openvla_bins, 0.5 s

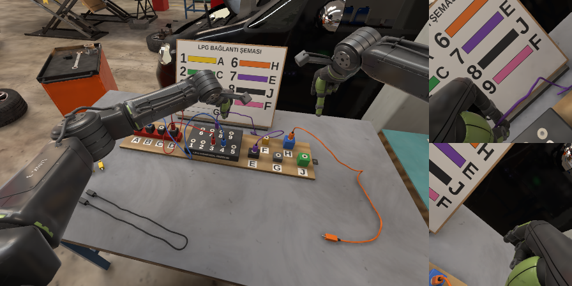R 321 -131 618, 8 71 70, 21 -70 68, 72, tips 15 -12 123, 15 105 123, 6 44 74, -10 40 66, -21 39 60. L 40 -101 705, 4 60 80, -37 75 -54, 0, tips 12 -42 123, 17 -49 125, 7 -45 63, -10 -43 56, -22 -42 51. Base. Head 12 45. Camera 1377, 0 -70 -71

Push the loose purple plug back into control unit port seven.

128 128 128 128 128 128 191 128 128 128 128 128 128 128 128 128 128 128 128 128 128 128 141 145 140 128 128 128 0 128 128 128 128 128 128 128 128 128 128 128 128 128 128 128 128 128 128 128 128
